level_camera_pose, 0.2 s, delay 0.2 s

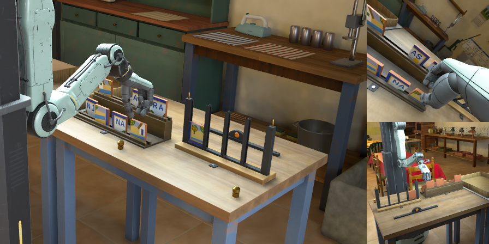R -123 605 1667, 7 100 0, 67 -5 74, 24, tips 20 35 148, 31 77 150, 8 77 150, -13 48 79. Base. Camera 718, 2 35 94, 100 -7 0
R469651667507600500567495574024t500500500i500500500m500500500r500500500 B500500500

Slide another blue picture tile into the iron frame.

R469659667507600500567495574014t500504500i499494500m500495500
